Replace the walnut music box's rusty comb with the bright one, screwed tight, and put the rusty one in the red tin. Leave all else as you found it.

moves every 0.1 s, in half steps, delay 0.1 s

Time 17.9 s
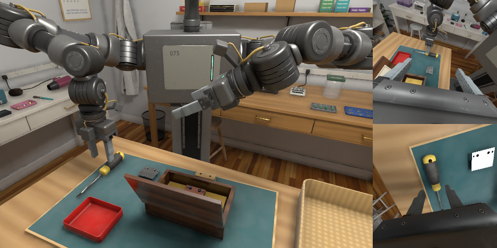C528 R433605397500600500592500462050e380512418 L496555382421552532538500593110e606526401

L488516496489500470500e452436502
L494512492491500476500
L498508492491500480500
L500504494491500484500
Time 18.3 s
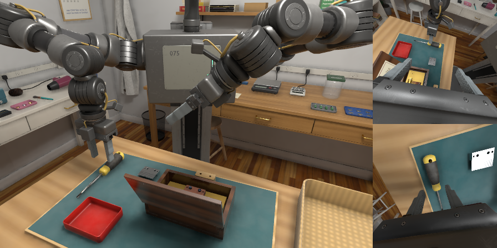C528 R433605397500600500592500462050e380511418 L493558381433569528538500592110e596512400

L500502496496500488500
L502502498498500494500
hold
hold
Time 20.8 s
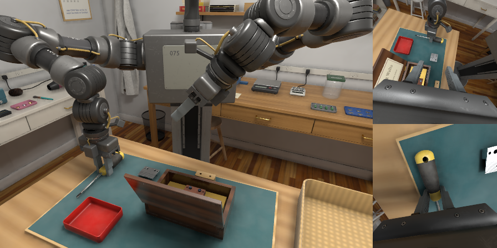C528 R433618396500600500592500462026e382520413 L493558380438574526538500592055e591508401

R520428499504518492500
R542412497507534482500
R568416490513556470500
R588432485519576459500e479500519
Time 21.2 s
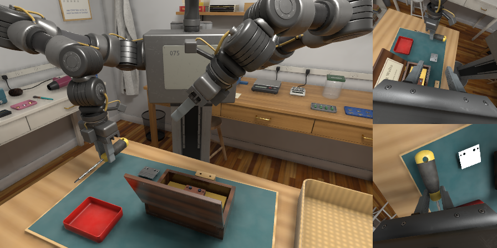C528 R437605395507600502587495450026e380513418 L493558380438574526538500592055e591507401

R597444481520584453500e475518515
R599448479520584451500e472528513
R599448479518586451500
R595448477518586453500
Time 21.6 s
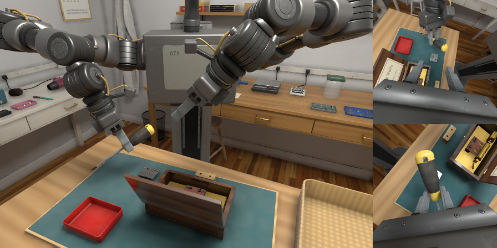C528 R459591391543590500534485407026e376515421 L493558380438574526538500592055e591508401

R591450477518582455500
R581456477517572459500 L498502500
R561466482511556468500 L488514504
R542476487507538478500e508502492 L476530509500498500500
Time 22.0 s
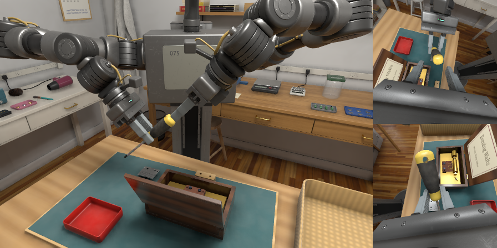C528 R477581386563575481476495403026e374521420 L493559380438574525538500592055e591508401

R522488493504520488500e504496496 L462546513
L457552516
L460546513500498498500e472516487
R498500500500500500500 L472534511e480512491
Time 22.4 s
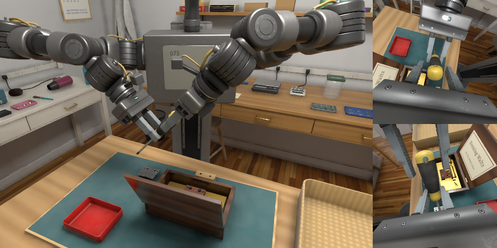C528 R481579384565571474463500407026e376521419 L485568383438574525537500593055e587513398

L486518506e490508494
L496506504
R502500502
L500500500
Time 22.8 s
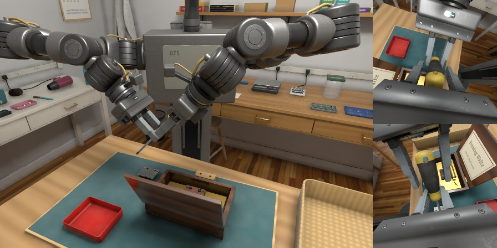C528 R480579384565571474463500407026e375521419 L482572384438575525537500593055e584514397

hold
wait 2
L502500500500500500460
L502500500500500500460
L500500500500500500460
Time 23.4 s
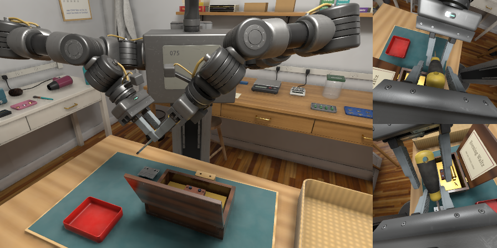C528 R481579385565571474463500407026e375521419 L482572384438575525537500593055e584514397

L500500500500500500460
L500498500500500500467
hold
hold
hold
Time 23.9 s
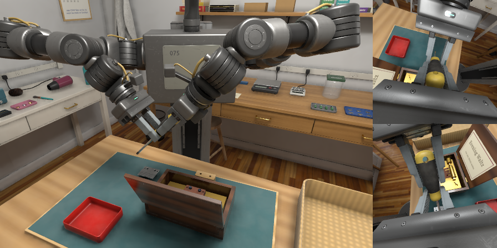C528 R481579384565571474463500407026e375521419 L482572384439575525537499593033e584514397

R500500502500500500533
R498500502
hold
L500500498498502500500
L506498488492516500500
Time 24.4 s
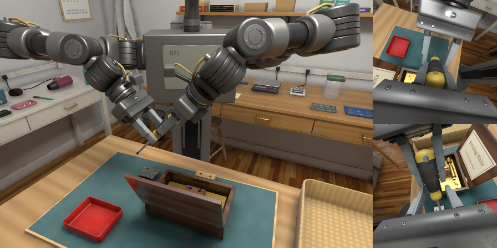C528 R480579385565571474463500407057e375521419 L482572384439575525537500593033e584514397

L511494476484534497500
L515488461476556495500
L518486453468574491500
L518482451462586491500
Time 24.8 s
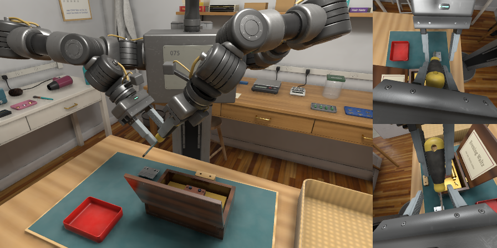C528 R481579385565571474463500407059e375521419 L485571379446579530558508581033e576509398

L520480455458590491500
L523480465458592491500
R502498500 L525484475458592489500
L529488483458592489500
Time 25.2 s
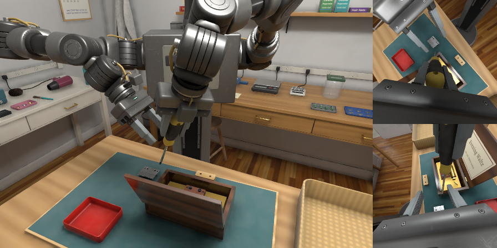C528 R480579385565571474463500407059e375521419 L489567369476592531596520518033e551495406

R502502498 L532490489458592491500
R502516490502500504500 L536492497462588491500e478452549
R503532480502500508500 L536496503466578491500e497460538
R507552464504500514500 L532498503474560493500e511468528
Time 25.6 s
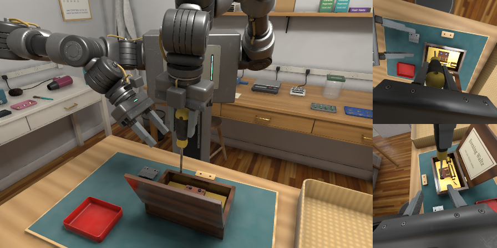C528 R480581383564572475463500407059e376521418 L496565367496599511587509451033e541485417

R508568452507500518500 L526500501482542495500e515476518
R508574450507500518500 L514500502492522498500
R507568458506500514500 L504500500498508500500
R501558476504500510500
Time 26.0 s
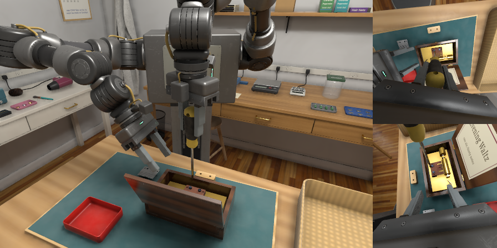C528 R482595374555580478463500407059e385524410 L500565367500600500571500430033e543479421

R500546492
R498534500
R500522500
R500512500
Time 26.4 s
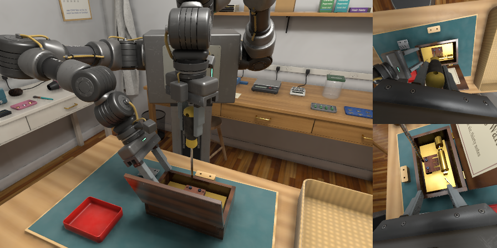C528 R482603372553582480463500407059e389530406 L500565368500600500571500430033e543479421

hold
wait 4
L502500498
hold
hold
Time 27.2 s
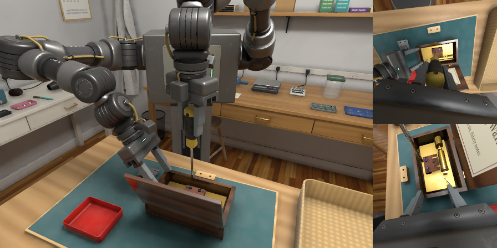C528 R482604372553582479463500407059e388530406 L500565368500600500571500430033e543479421

hold
L496520496
L492540494e499526476
L494540494e503528474
L500526496500492500500e507522478
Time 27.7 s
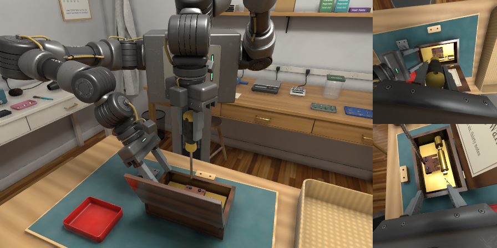C528 R482604372553582479463500407059e388530406 L500568367500600500571500430033e543482418

L502514498500454500500e517528471
L504510498500414500500e519532467
L504508498500394500500
L502508498500388500500
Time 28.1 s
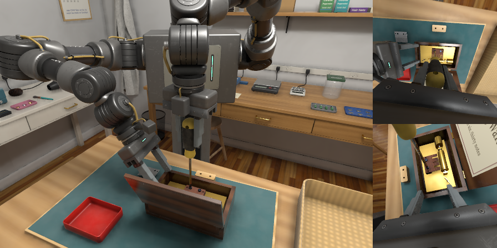C528 R482604372553582479463500407059e388531406 L499572367500600500589500455033e545487413

L502508498500388500500
L502508498500386500500
L502508498500388502500e511520484
L502508498500388502500e512516488
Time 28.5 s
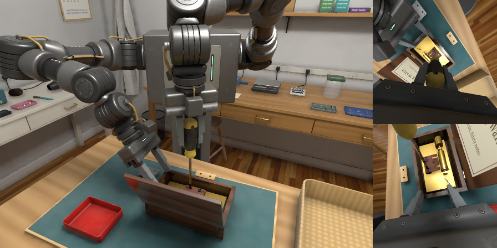C528 R482604372553582479463500407059e388531406 L500572367501600500594499534033e547492409

L502508498500388502500e508512490
L500508498500386500500e506504498
L500508498498388500500e504502498
L498508498498388500500e504502498
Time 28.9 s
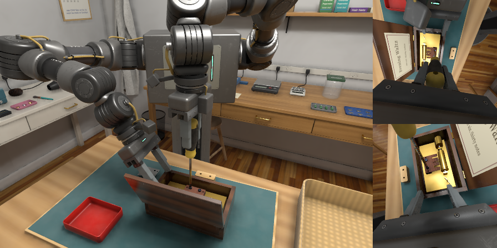C528 R482604372553582479463500407059e388531406 L500572367500600500550500587033e548494407

L498508498498386502500e504500498
L500506496498388502500e504502498
L500506496498388500500e504502498
L500506496498394500500e502498500
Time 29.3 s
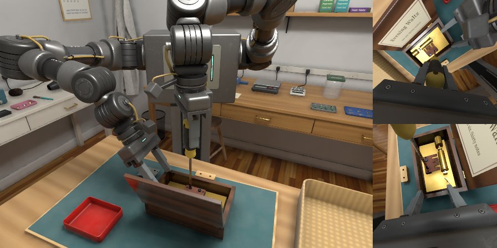C528 R482604372553582479463500407059e388531406 L500572368500600501472500596033e548494408

L500506496498432500500
L500506496498472500500
hold
hold
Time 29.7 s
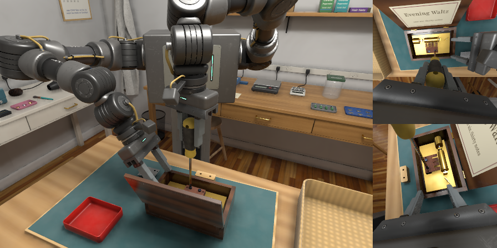C528 R482604372553582479463500407059e388531406 L500572368500600501422499563033e549494407

L500492498498538500500
L502478500498580500500e495466526
L502478500498606500500e493460530
L502490500500616500500e491468526
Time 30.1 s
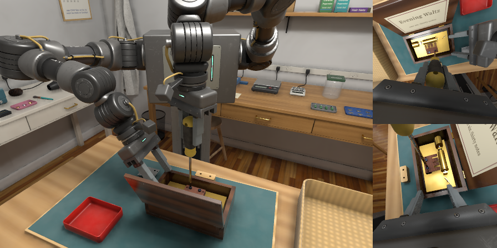C528 R482604372553582479463500407059e388530406 L500570368500600500442500582033e548491410

L500500496500622500500e491476522
L502502494500622500500
L502500494500624500500e492490510
L500500496500624500500e496498500
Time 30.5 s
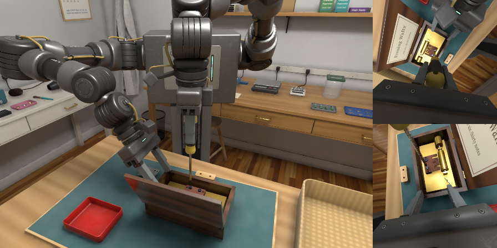C528 R482604372553582479463500407059e388530406 L500569367500600500524500597033e546485415

L498502496500624500500e498502498
L498502496500624500500e496502500
L498500496500622500500e496502498
L498500496500624500500e498502498
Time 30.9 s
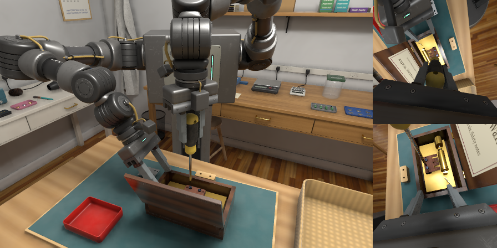C528 R482604372553582479463500407059e388530406 L500569367500600500591500542033e545485415

L498502498500622500500e498502498
L498502498500624500500e498502500
L498502500500624500500e498500500
L498502500500622500500e498500500
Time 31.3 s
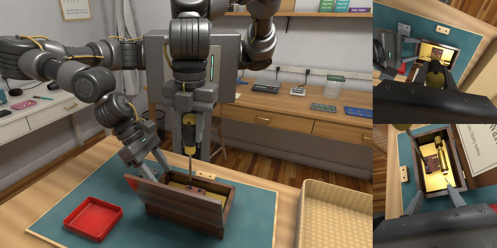C528 R482604372553582479463500407059e388530406 L499569367500600500589500454033e545486415

L498502500500624500500e498502498
L498502500500624500500e498500500
L500502502502624500500e498498500
L500502502502624500500e500498502
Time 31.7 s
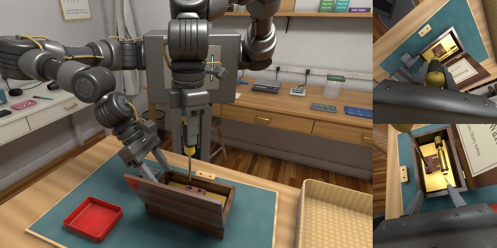C528 R482604372553582479463500407059e388530406 L499570367500600500521500402033e545486415

L500504502500624500500e500498502
L502504502500616500500e502500500
L502510500500574500500
L500516498500520500500
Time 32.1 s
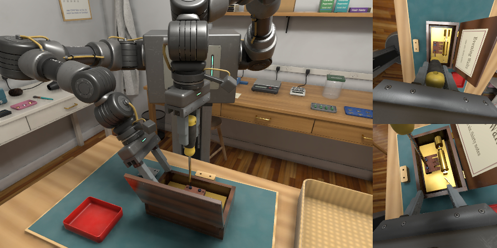C528 R482604372553582479463500407059e388530406 L499570368500600500437500422033e545485415

L500514498500456500500
L498506496500408500500
L500506496500384502500
L502506496500378502500
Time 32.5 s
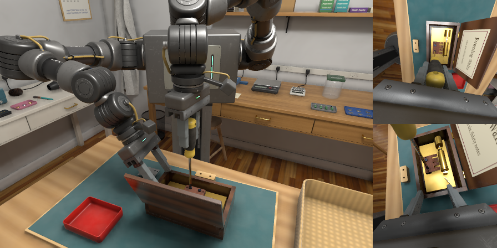C528 R482604372553582479463500407059e388531406 L499572368501600500455500411033e545488413

L502506496500376502500
L502506496500378502500
L502506496500378500500e507522484
L502504496500376500500e504514490
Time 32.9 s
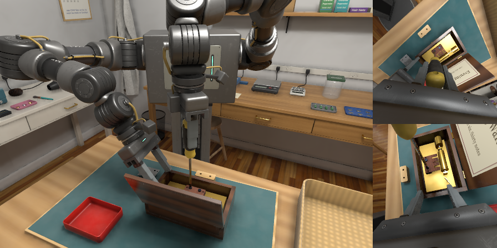C528 R482604372553582479463500407059e388530406 L499572367500600500539500408033e547493409

L502504496500376500500e504504498
L504504496498376500500e506500500
L504504498498376500500e508500498
L504504498498376500500e506500498
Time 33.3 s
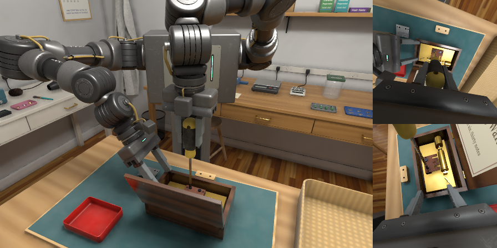C528 R482604372553582479463500407059e388530406 L499572367500600500592500462033e547494408

L504504498500376500500e504500500
L502504500500378500500e504500500
L502504500500378500500e502498500
L502504500500376500500e502500500
